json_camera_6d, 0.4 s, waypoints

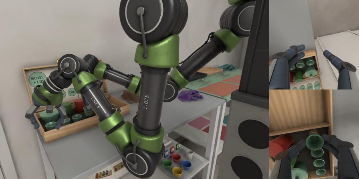R -235 90 859, 1 95 32, 55 26 -79, 38, tips 0 -27 145, 12 28 147, -12 28 146. L -309 123 604, -23 88 42, -90 -3 -43, 50, tips 0 34 145, 12 -32 147, -12 -33 147. Base. Camera 1290, -1 -95 -32
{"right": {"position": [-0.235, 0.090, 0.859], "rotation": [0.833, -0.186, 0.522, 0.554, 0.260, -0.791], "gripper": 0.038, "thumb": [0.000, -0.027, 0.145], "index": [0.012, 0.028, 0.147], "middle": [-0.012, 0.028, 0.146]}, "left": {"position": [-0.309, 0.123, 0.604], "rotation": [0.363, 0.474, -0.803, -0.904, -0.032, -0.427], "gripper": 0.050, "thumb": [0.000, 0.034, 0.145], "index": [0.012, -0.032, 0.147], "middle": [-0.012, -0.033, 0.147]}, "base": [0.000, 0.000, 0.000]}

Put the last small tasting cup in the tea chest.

{"right": {"position": [-0.236, 0.101, 0.863], "rotation": [0.828, -0.197, 0.526, 0.561, 0.266, -0.784], "gripper": 0.023, "thumb": [0.000, -0.020, 0.143], "index": [0.012, 0.021, 0.145], "middle": [-0.012, 0.022, 0.145]}, "left": {"position": [-0.309, 0.123, 0.604], "rotation": [0.363, 0.474, -0.803, -0.904, -0.033, -0.427], "gripper": 0.049, "thumb": [0.000, 0.034, 0.145], "index": [0.012, -0.033, 0.147], "middle": [-0.012, -0.033, 0.147]}, "base": [0.000, 0.000, 0.000]}
